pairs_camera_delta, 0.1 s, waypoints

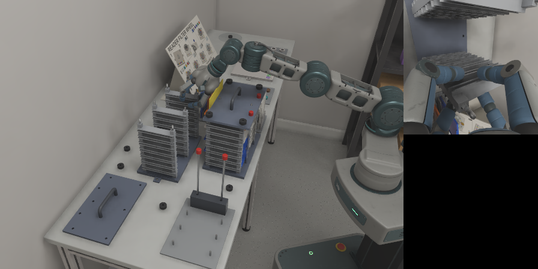R -47 -136 1402, -56 54 63, -33 -84 42, 36, tips 0 -27 156, 27 0 157, 0 28 157, -29 0 158. Base. Camera 951, 1 -79 -62

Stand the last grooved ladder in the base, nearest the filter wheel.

position x=+0 y=+0 z=+0 rotation rx=+0.7 ry=-0.9 rz=+1.0 grip=+10 thumb thumb_x=+0 thumb_y=-4 thumb_z=+0 index index_x=+5 index_y=+0 index_z=+0 middle middle_x=+0 middle_y=+5 middle_z=+0 ring ring_x=-5 ring_y=+0 ring_z=+0 | base forward=+0 left=+0 turn_left=+0.0
